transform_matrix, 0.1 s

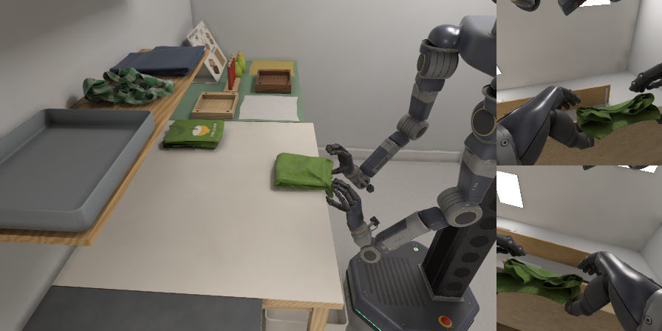R 411 -93 798, 87 47 17, -15 -8 99, 72, tips 15 4 124, 21 91 126, 4 91 125, -13 92 122, -28 93 108. L 414 68 789, 82 -51 26, 22 -13 -97, 75, tips 15 -3 126, 21 -93 126, 4 -94 125, -12 -94 122, -28 -95 107. Base. Camera 597 949 1505, 9 -81 -57, -99 -10 -2
right matrix: -0.476 -0.153 0.866 0.411 0.879 -0.079 0.470 -0.093 -0.004 0.985 0.172 0.798; gripper: 0.072; thumb: 0.015 0.004 0.124; index: 0.021 0.091 0.126; middle: 0.004 0.091 0.125; ring: -0.013 0.092 0.122; little: -0.028 0.093 0.108
left matrix: -0.526 0.218 0.822 0.414 -0.850 -0.133 -0.509 0.068 -0.002 -0.967 0.256 0.789; gripper: 0.075; thumb: 0.015 -0.003 0.126; index: 0.021 -0.093 0.126; middle: 0.004 -0.094 0.125; ring: -0.012 -0.094 0.122; little: -0.028 -0.095 0.107
base: 0.000 0.000 0.000

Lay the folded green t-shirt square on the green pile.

right matrix: -0.476 -0.153 0.866 0.411 0.879 -0.079 0.470 -0.093 -0.003 0.985 0.172 0.803; gripper: 0.060; thumb: 0.015 0.011 0.124; index: 0.021 0.088 0.126; middle: 0.004 0.089 0.125; ring: -0.013 0.090 0.122; little: -0.028 0.091 0.109
left matrix: -0.523 0.218 0.824 0.414 -0.853 -0.132 -0.506 0.068 -0.002 -0.967 0.255 0.797; gripper: 0.069; thumb: 0.015 -0.012 0.125; index: 0.021 -0.088 0.126; middle: 0.004 -0.090 0.125; ring: -0.012 -0.091 0.122; little: -0.028 -0.092 0.108
